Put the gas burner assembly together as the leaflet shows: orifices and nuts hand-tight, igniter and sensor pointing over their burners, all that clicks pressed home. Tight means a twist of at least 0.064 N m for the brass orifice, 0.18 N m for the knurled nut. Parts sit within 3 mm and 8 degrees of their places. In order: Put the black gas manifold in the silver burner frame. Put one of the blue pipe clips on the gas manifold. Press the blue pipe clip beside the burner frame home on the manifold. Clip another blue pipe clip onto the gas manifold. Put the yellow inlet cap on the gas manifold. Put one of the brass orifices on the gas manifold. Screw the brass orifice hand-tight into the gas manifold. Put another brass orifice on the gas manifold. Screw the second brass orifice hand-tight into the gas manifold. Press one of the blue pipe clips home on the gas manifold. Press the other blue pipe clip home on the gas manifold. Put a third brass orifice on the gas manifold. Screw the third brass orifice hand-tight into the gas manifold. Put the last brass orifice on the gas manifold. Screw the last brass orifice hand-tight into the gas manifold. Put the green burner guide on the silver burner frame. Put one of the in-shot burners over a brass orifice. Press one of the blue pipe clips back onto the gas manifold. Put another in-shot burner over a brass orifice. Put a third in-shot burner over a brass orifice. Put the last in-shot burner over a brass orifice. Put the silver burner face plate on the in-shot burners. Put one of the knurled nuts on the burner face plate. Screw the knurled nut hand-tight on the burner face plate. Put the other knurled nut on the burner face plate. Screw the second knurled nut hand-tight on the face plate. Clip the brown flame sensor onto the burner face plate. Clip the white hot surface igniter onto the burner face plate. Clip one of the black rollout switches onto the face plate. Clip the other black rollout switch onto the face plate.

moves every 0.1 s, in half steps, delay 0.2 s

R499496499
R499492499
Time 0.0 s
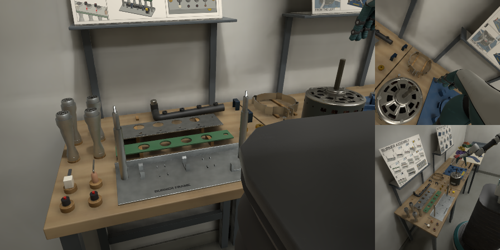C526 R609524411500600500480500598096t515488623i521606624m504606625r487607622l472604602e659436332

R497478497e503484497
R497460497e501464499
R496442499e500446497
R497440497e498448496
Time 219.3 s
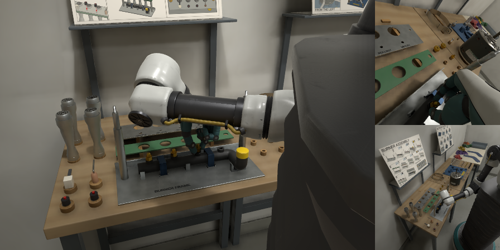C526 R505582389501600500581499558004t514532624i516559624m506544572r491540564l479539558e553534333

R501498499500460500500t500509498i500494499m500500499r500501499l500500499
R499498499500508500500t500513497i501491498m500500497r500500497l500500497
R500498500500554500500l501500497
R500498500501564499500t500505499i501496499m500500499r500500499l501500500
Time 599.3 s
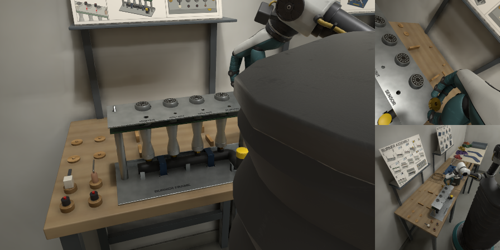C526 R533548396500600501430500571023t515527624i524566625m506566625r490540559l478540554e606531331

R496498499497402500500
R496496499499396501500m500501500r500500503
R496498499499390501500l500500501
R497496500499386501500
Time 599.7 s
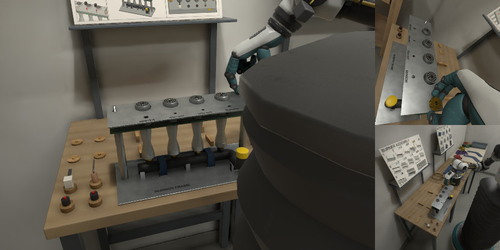C526 R534548396501600500401501516027t515525624i524567625m506567625r490540562l478540556e625513354

R494496500499384501500i500501500r500500501l500500502
R494496500499380501500r500500502
R494496497499394501500t501505500i500496500m501496500r500501503l501499503
R496496496499436499500i500496500
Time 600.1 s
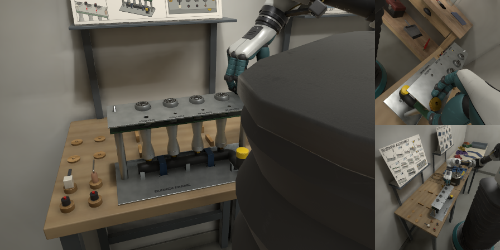C526 R534548396500600501416501446027t514525624i524567625m506568625r490540563l478540557e615512365

R497496497499494499500t501500500i500496500m500495500
R500498497499556499500t500499500i500496500m500496500
R503498497500598500500t499504499i499500500m500499500
R503498497500616500500t500512497i499498499m500498498r500500498l500501498
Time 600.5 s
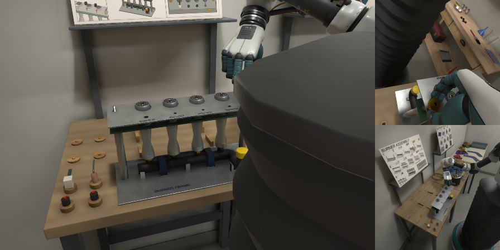C526 R533548396500600500448500415022t516527625i524564625m506564625r491540566l479539560e598518366

R500496497501616501500t501518495i499494498m500494497r500500497l500500497
R497496497501614501500t502517495i499492497m499491496l501500497
R496496496501612501500i499491497m499490496r499500497l501500497
R494496497501606501500m499489496r499500497
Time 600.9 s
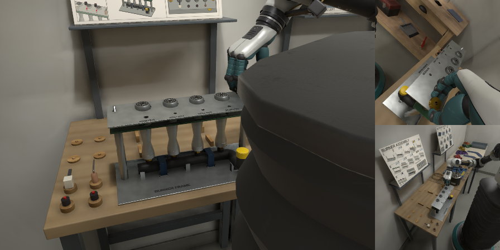C526 R534548397501600500405501468018t514531624i523564625m506565625r491540564l479539558e620509364

R494496497501600501500r500500497l500500498
R496496499501596501500t503516495m500491496r500500497l500500498
R496496499503594500500
R496496499501592499500t503515496i499493498m500492497r500500498l500500498
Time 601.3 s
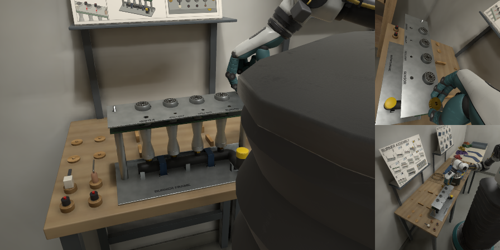C526 R533548396500600500404500529017t514530624i524563625m506563625r490540561l479539555e622518348

R497496497500568497500t501507498i499497499m500497499r500500499l501500500
R497496497500532497500t499500500i500501500m500501500r500500501l500500501
R499496499501484499500t500497500i500503500m500502500
R500498500501442499500t501497500i500503500m500502500
